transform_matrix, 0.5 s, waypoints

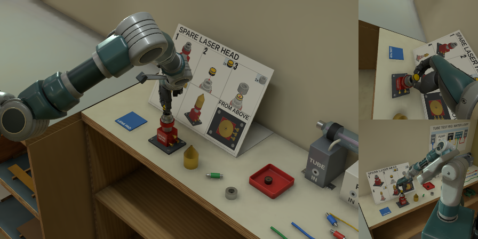R 515 -403 147, 1 0 -100, 92 40 1, 16, tips 15 31 124, 24 63 125, 6 61 125, -10 42 56, -22 42 51. Base. Camera -966 -790 1222, 78 18 -59, 24 -97 1
matrix: -0.403 0.915 0.012 0.515 0.915 0.403 0.000 -0.403 -0.005 0.011 -1.000 0.147; gripper: 0.016; thumb: 0.015 0.031 0.124; index: 0.024 0.063 0.125; middle: 0.006 0.061 0.125; ring: -0.010 0.042 0.056; little: -0.022 0.042 0.051
base: 0.000 0.000 0.000

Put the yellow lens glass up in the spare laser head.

matrix: -0.406 0.914 0.007 0.514 0.914 0.406 -0.001 -0.407 -0.004 0.005 -1.000 0.144; gripper: 0.002; thumb: 0.017 0.043 0.119; index: 0.023 0.055 0.123; middle: 0.006 0.055 0.123; little: -0.021 0.042 0.051
